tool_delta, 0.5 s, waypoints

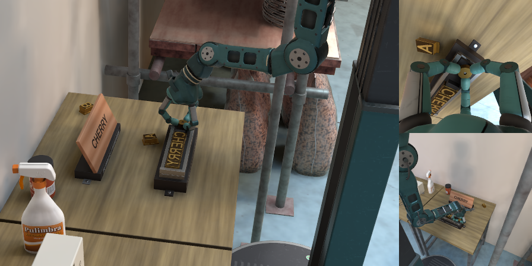R 16 987 1502, 0 100 0, 100 0 -1, 21, tips 0 -20 136, 16 9 136, -16 9 136. Camera 1791, 4 56 83, 100 -6 0

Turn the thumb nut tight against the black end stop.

R500499500500500501520t500488502i511507502m487507501
